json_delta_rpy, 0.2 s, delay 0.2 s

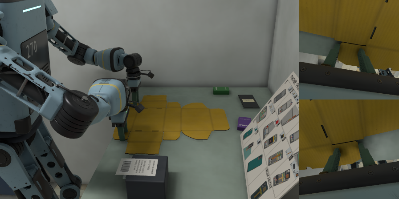R 345 -4 16, 2 11 -99, -17 -98 -11, 46. L 397 293 16, -1 -11 -99, -16 -98 11, 46. Base. Camera 429 -948 577, 3 91 -41, 100 -6 -6

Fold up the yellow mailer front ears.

{"right": {"position": {"x": 0.8, "y": 4.7, "z": 12.7}, "grip": 0.41}, "left": {"position": {"x": -0.6, "y": -4.5, "z": 12.4}}}
